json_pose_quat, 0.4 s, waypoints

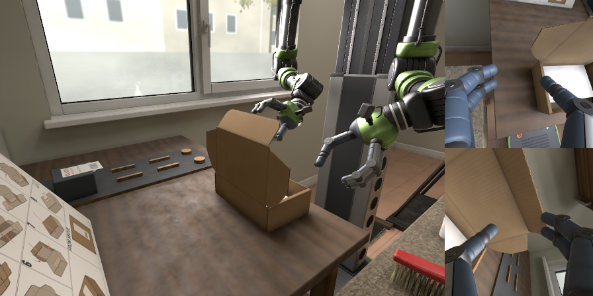R 437 -10 240, 100 -3 -8, 7 -30 95, 62, tips 0 -40 146, 12 39 146, -12 39 147. L 468 244 191, 67 -24 -70, -21 -97 13, 61, tips 0 40 146, 12 -39 147, -12 -39 147. Base. Camera 926 488 410, -54 -77 -34, -82 57 -2
{"right": {"position": [0.437, -0.010, 0.240], "rotation": [0.409, 0.600, 0.426, 0.540], "gripper": 0.062, "thumb": [0.000, -0.040, 0.146], "index": [0.012, 0.039, 0.146], "middle": [-0.012, 0.039, 0.147]}, "left": {"position": [0.468, 0.244, 0.191], "rotation": [0.102, 0.920, -0.072, 0.372], "gripper": 0.061, "thumb": [0.000, 0.040, 0.146], "index": [0.012, -0.039, 0.147], "middle": [-0.012, -0.039, 0.147]}, "base": [0.000, 0.000, 0.000]}

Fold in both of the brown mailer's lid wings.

{"right": {"position": [0.428, -0.048, 0.213], "rotation": [0.299, 0.672, 0.310, 0.603], "gripper": 0.061}, "left": {"position": [0.468, 0.230, 0.186], "rotation": [0.137, 0.838, -0.159, 0.504], "gripper": 0.062, "thumb": [0.000, 0.040, 0.145], "index": [0.012, -0.039, 0.146], "middle": [-0.012, -0.039, 0.146]}}
